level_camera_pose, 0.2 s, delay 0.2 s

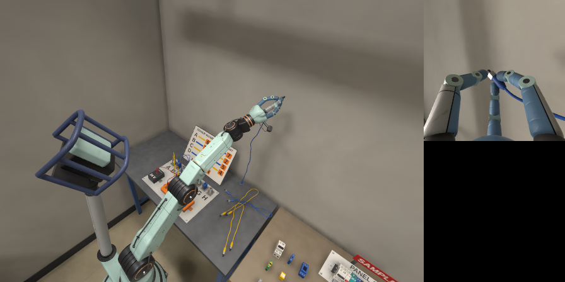R 339 411 813, 80 -49 35, 0 57 82, 18, tips 0 -23 146, 13 6 146, -12 8 147. Base. Camera 1191, 5 64 77, 100 -7 0
R585603453580451535500557582018t500500500i500500500m500500500 B500500500

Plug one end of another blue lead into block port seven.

R585603453580451535500557582003t500501500i491499497m508497497
